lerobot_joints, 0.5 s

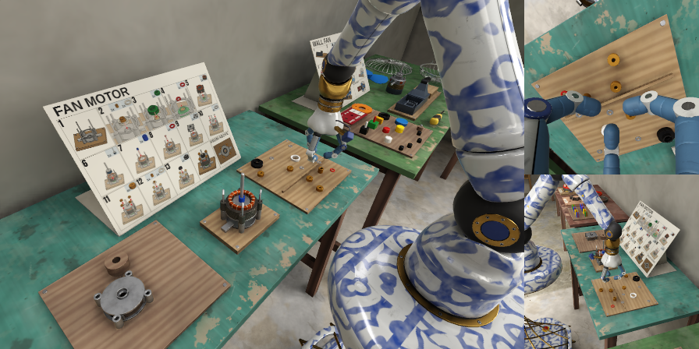R joints -7 31 -31 113 22 43 -81, 461 -127 89, -1 0 -100, 71 71 -1, 28, tips 0 -22 132, 19 11 133, -19 11 133. Torso joints 511. Base. Camera 65 449 542, 58 -54 -62, -63 -77 8
{"j1.pos": -7.4, "j2.pos": 30.7, "j3.pos": -30.6, "j4.pos": 112.8, "j5.pos": 22.3, "j6.pos": 42.8, "j7.pos": -81.3, "grip.pos": 20, "thumb_x.pos": 0.0, "thumb_y.pos": -21.6, "thumb_z.pos": 132.2, "index_x.pos": 19.4, "index_y.pos": 11.1, "index_z.pos": 132.7, "middle_x.pos": -19.4, "middle_y.pos": 11.2, "middle_z.pos": 132.8, "t1.pos": 511.2, "forward.pos": 0.0, "left.pos": 0.0, "turn_left.pos": 0.0}

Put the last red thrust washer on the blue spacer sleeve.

{"j1.pos": 6.3, "j2.pos": 40.7, "j3.pos": -27.5, "j4.pos": 106.4, "j5.pos": 27.9, "j6.pos": 39.8, "j7.pos": -86.8, "grip.pos": 20, "thumb_x.pos": 0.0, "thumb_y.pos": -21.5, "thumb_z.pos": 132.2, "index_x.pos": 19.6, "index_y.pos": 11.0, "index_z.pos": 132.8, "middle_x.pos": -19.3, "middle_y.pos": 11.2, "middle_z.pos": 132.9, "t1.pos": 511.3, "forward.pos": -0.1, "left.pos": 0.0, "turn_left.pos": 0.0}
